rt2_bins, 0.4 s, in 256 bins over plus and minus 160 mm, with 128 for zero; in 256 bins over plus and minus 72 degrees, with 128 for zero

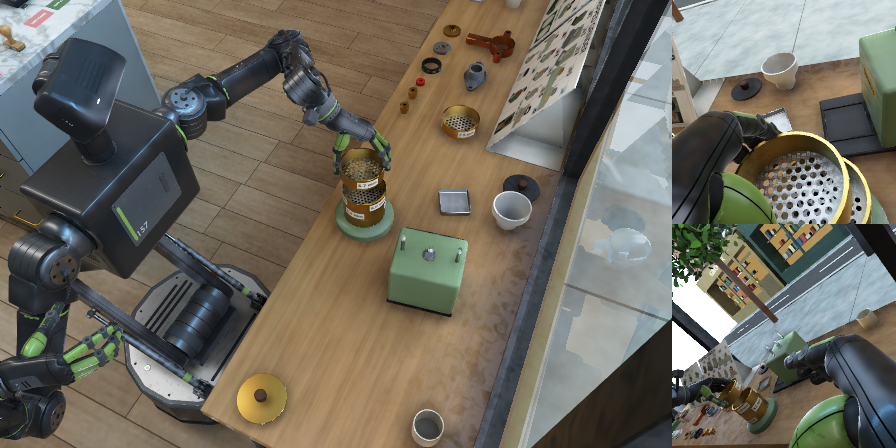R 227 -284 291, -6 99 -13, 100 7 7, 96, tips 15 -12 123, 21 106 124, 4 106 125, -13 107 122, -28 104 102. L 444 300 166, 20 -26 -94, -88 -48 -6, 95, tips 18 5 124, 22 -107 123, 3 -102 126, -14 -95 121, -28 -105 102. Base. Camera 798 -412 1085, -30 49 -82, 89 46 -5

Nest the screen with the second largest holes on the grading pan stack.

0 128 128 128 128 128 128 0 128 128 128 128 128 128 128 128 128 128 128 128 128 128 128 138 117 119 129 128 128 43 128 128 128 128 128 128 128 128 128 128 128 128 128 128 128 128 128 128
